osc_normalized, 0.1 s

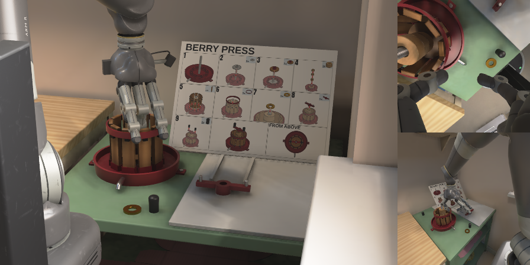R 518 -33 163, -1 0 -100, -81 -58 1, 50, tips 0 -40 165, 30 124 157, 0 34 160, -30 124 157. Base. Camera -818 -510 683, 91 22 -36, 24 -97 1

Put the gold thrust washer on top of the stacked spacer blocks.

[-0.031, -0.008, -0.023, 0.000, 0.000, 0.000, 0.51, 0.000, -0.013, 0.004, 0.000, 0.000, 0.000, 0.000, 0.007, 0.003, 0.000, 0.000, 0.000, 0.000, 0.000, 0.000]
